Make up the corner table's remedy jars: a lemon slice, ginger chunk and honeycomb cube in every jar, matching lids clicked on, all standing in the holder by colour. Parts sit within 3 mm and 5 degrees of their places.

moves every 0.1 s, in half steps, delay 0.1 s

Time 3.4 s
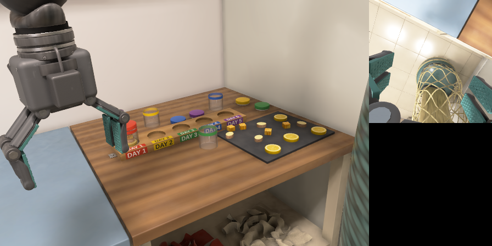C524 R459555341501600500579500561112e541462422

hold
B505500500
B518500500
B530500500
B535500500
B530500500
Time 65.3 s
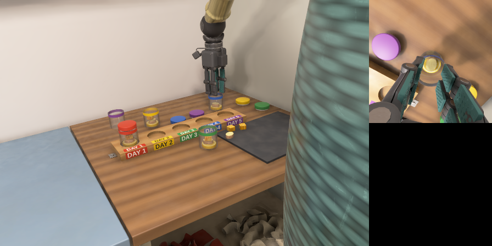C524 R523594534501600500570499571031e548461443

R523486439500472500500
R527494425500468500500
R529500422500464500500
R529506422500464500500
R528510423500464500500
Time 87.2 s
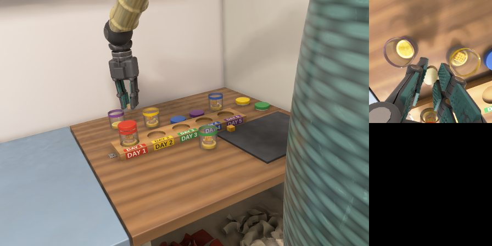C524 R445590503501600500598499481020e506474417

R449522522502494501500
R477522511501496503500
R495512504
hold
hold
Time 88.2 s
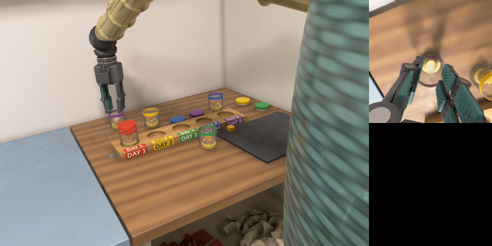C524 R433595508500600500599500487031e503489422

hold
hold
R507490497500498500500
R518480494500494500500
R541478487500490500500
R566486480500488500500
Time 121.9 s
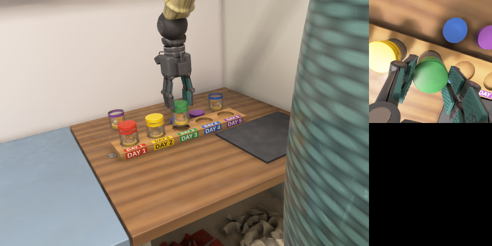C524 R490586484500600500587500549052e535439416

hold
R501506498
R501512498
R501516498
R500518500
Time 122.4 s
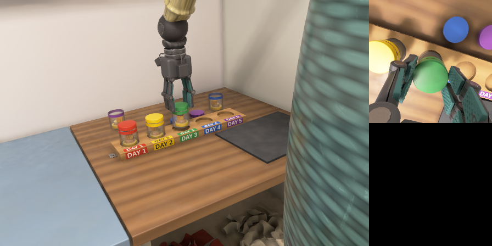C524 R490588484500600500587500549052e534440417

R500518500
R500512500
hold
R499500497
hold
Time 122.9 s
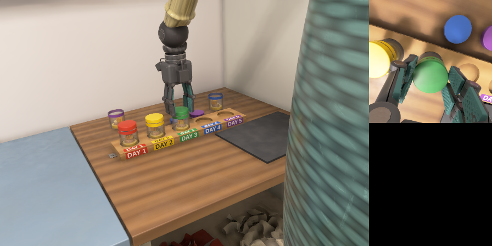C524 R490592484500600500587500549052e534442419

R500500500
R500500500500500500514
hold
hold
hold
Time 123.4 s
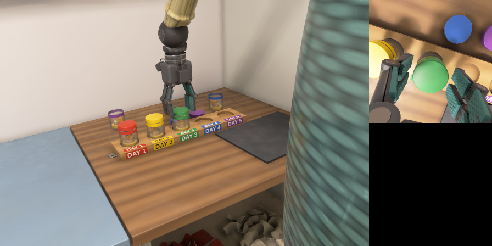C524 R490592484500600500587500549066e533442419

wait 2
R500488500
R501478503
R499470516
R494468536500500500505
R491478565
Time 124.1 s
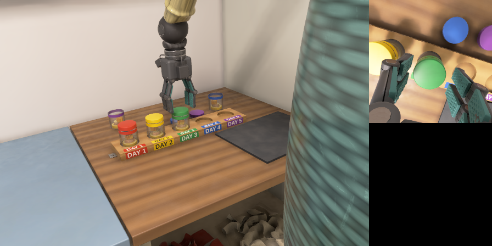C524 R490588485500600500587500549066e535441418

R488496584500500500509
R487518581
R491538565
R495556539
R497566517
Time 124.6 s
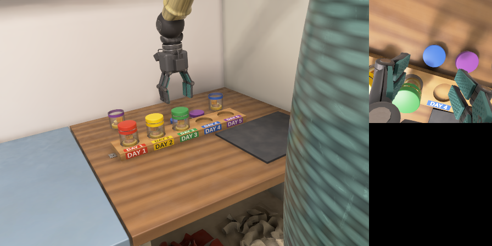C524 R487589504500600500587500549075e535451428

R498556503
R500536500
R501514498
hold
hold
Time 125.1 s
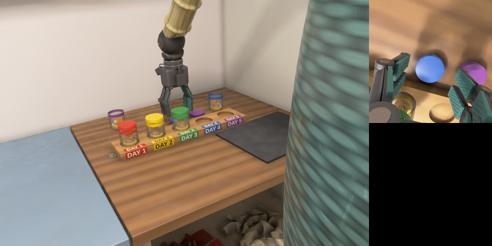C524 R487601507500600500587500549075e532459433

hold
R498506499500500500497
R497514501
R497526501500500500493
R499532502
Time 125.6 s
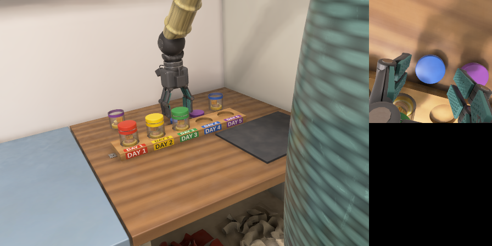C524 R487603507500600500587500549072e532460434

R500526500
R500518500
hold
hold
R498498499500500500478
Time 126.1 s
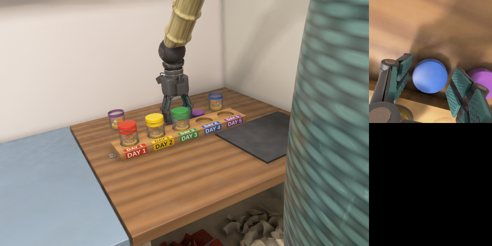C524 R486609507500600500587500549067e531464435

hold
hold
hold
hold
hold
R502490501500500500490
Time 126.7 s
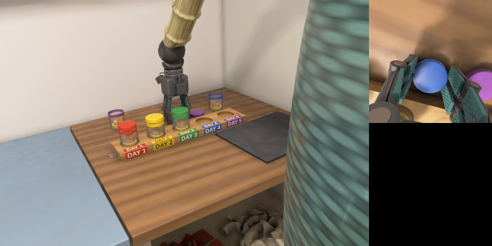C524 R486609507500600500587500549052e531464435

R503476502
R514454508
R526442518
R546444533
R562456548
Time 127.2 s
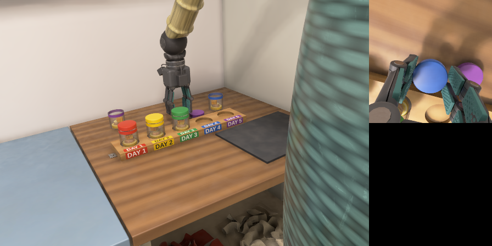C524 R489600509500600500587500549052e535459434

R571464556
R575470558
R578476557
R576482556
R570488555
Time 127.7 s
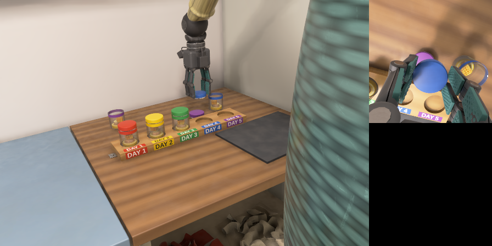C524 R508591524500600500587500549052e549455441

R562496548
R542504531
R521508515
R507506504501500498500
hold
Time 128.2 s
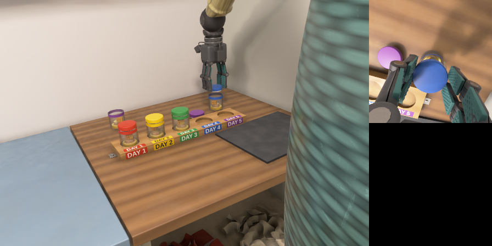C524 R522590534500600500587501549052e558458446

hold
hold
R500500500
R500506500
R499516502
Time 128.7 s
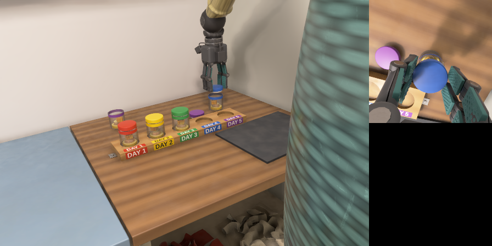C524 R523591535500600500587500549052e558458446

R499522502
R497526501
R498526499
R501524498
R501532498
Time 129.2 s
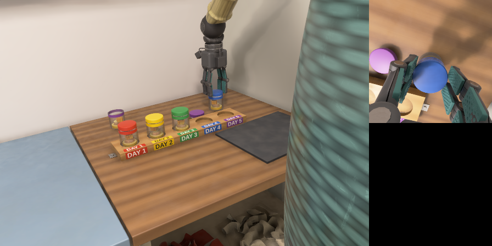C524 R522595535500600500587500549052e557461448

R500542500
R498546499
hold
R501542498
R501536498
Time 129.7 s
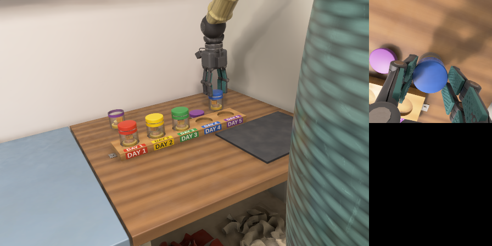C524 R522595535500600500587500549052e557462449

R501524498
R499510497
R499500497
R498492499
R498488499
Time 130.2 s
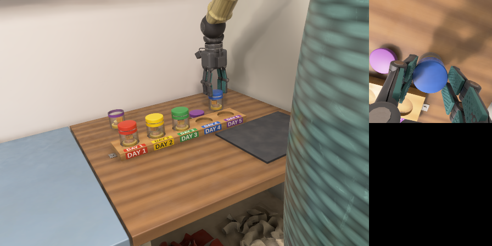C524 R522595535500600500587500549052e557461448

hold
hold
hold
R499486497
R498470492
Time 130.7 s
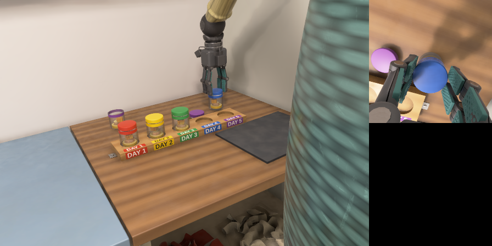C524 R522594535500600500587500549052e557460448

R493460477
R486458458
R476472431
R469484408e471448447
R465492396
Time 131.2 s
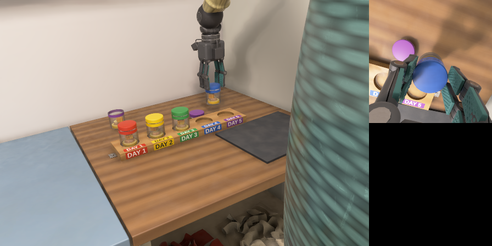C524 R519586524500600500587500549052e556451441

R463494395
R468498400
R472500412
R479506438
R487510464
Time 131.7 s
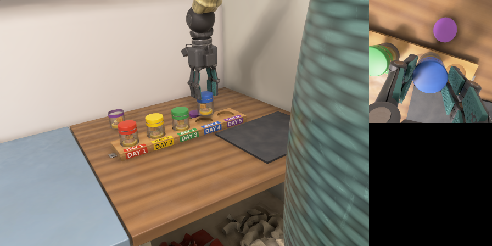C524 R510585498500600501587499549052e548439426

R493508484
hold
hold
hold
hold
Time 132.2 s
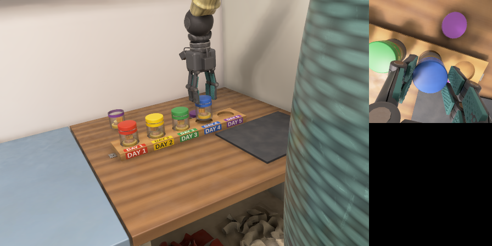C524 R509587495500600500587500549052e547438424

R499510502
R498520499
R498524499
R500522500
R500512500
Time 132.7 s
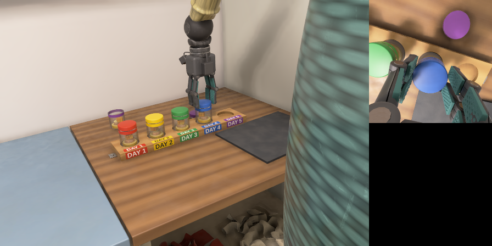C524 R509591495500600500587500549052e546440426

hold
hold
R500502500500500500514
hold
hold
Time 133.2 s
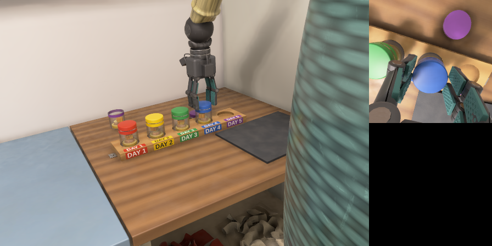C524 R509592495500600500587500549064e546441427

hold
hold
hold
R501488498
R499476502
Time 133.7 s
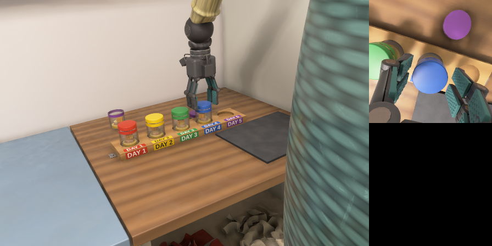C524 R509592495500600500587500549066e546441427

R497468517
R491470537500500500504
R485482566
R482496587500500500509
R481516585
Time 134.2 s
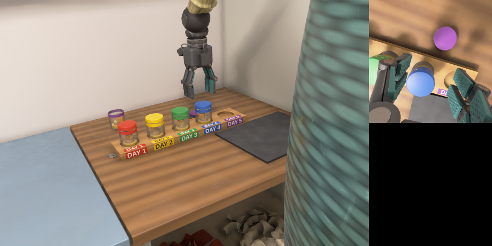C524 R506585506500600500587500549073e547442428

R484536568
R491556541
R496568518
R500558504
R500536500
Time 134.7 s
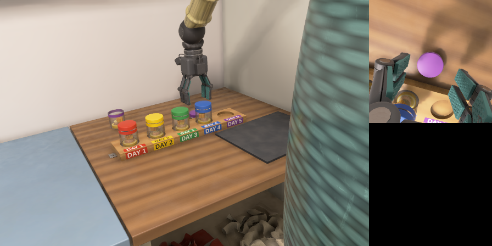C524 R504598519500600499587500549076e544457439

R499514497
R499504497
hold
hold
R500506500500500500497
R498514499501500498492
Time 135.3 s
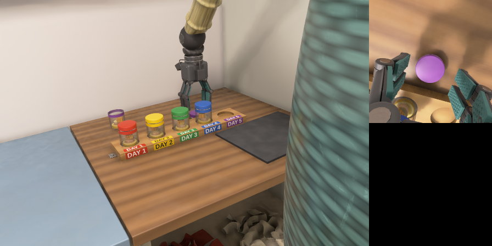C524 R504601519500600500587500549076e543460441

R498526499
R498532499500500500500
R499526497
R501518498
hold
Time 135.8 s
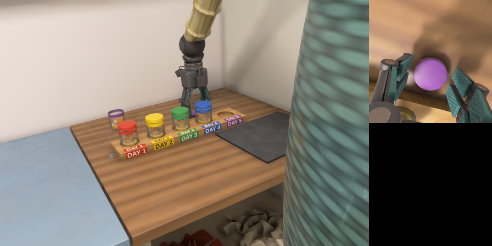C524 R503608519500600500587500549068e542464442

hold
R500498500500500500478
R500500500
hold
hold
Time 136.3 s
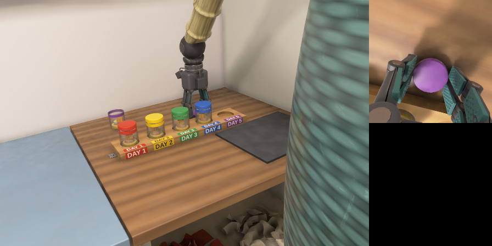C524 R504609519500600500587500549052e542465443

hold
hold
R498488499500500500490
R495474497
R482454496
R465446492
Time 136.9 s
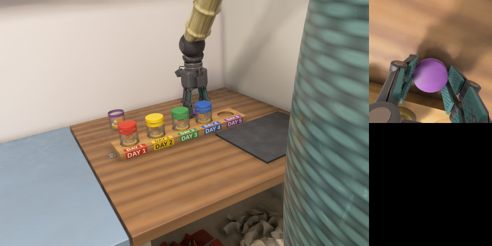C524 R503606519500600500587500549052e542463442

R435452491
R411468488
R402480484
R397482484
R397482484
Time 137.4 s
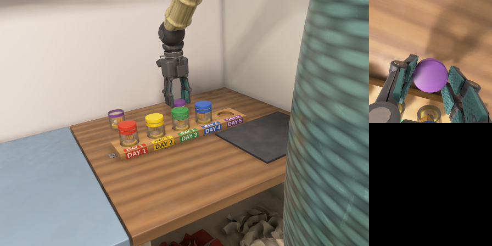C524 R485596516501600500587499549052e533462435

R400482483
R399484485
R399484485
R400486483
R400488483
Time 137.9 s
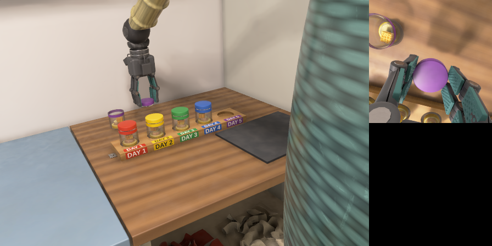C524 R460592512501600500587499549051e519471430

R406492485
R420496488
R446504493
R470508496
R488506497
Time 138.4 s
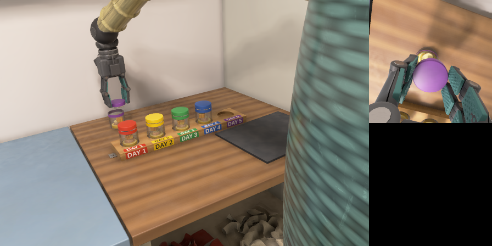C524 R434590508501600500587499549051e509484427

hold
hold
hold
R500512500
R500524500
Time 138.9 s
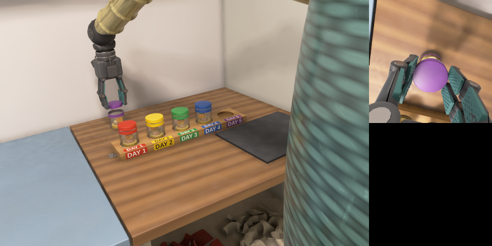C524 R432591508500600500587500549051e508485427

R500528500
R500526500
R501524498
R501530498
R501538498
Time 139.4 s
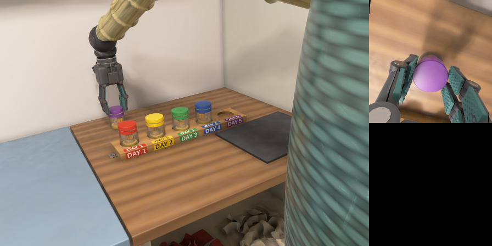C524 R432595508500600501587500549051e508489428

R501546498
hold
R500544500
R500538500
R500530500
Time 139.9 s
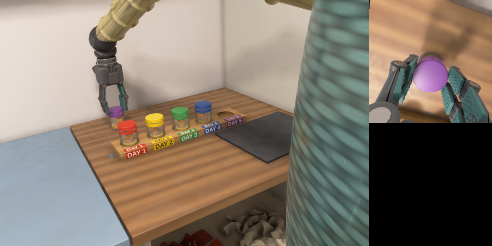C524 R432596508500600500587500549051e507490428

R500518500
R501504498
R501496498
R501490498
R500488500
